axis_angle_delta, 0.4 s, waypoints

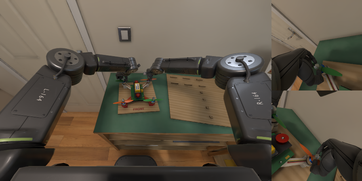R 646 -99 90, -2 -1 -100, 98 20 -2, 10, tips 14 23 90, 15 54 92, 6 37 56, -8 34 51, -18 34 46. L 632 94 91, -1 0 -100, -63 -78 0, 12, tips 14 -22 90, 14 -56 92, 5 -36 62, -8 -34 55, -18 -33 50. Base. Head 0 50. Camera 132 -1 564, 64 0 -77, 0 -100 0

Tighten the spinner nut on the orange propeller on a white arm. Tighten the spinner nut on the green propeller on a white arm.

right position: 0.3 0.0 0.1; rotation: 0.01 -0.01 1.00 48.3; gripper: 1.1; thumb: 0.0 -0.1 0.0; index: 0.0 0.2 0.0; middle: 0.0 0.0 0.3; ring: 0.0 0.0 0.2; little: 0.0 -0.1 0.2
left position: 0.0 0.0 0.0; gripper: 1.2; thumb: 0.1 0.0 0.0; index: 0.0 0.0 0.0; middle: 0.0 0.0 -0.1; ring: 0.0 0.0 -0.1; little: 0.0 0.0 0.0
base: 0.0 0.0 0.0
